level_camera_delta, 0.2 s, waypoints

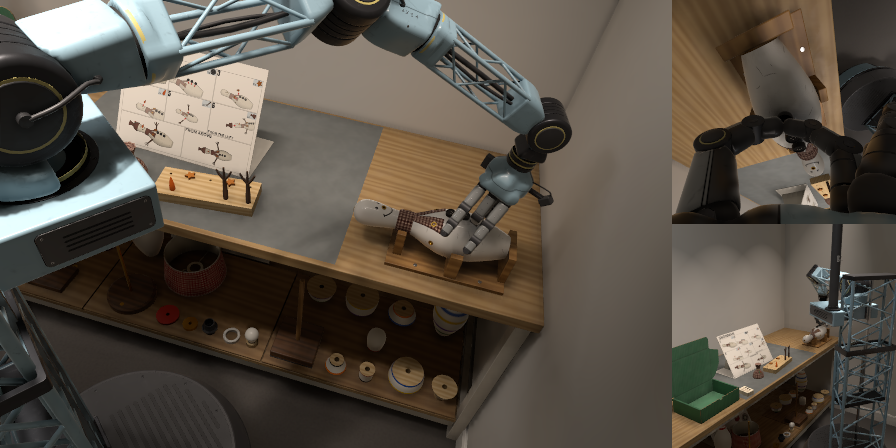R 414 805 842, -16 99 5, -63 -6 -77, 0, tips 0 -12 157, 30 125 157, 0 8 159, -30 125 157. Base. Camera 961, 7 71 70, 100 -10 0

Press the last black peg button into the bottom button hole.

R487481503502502500503t500494500i500499500m500506500r500499501 B500500500
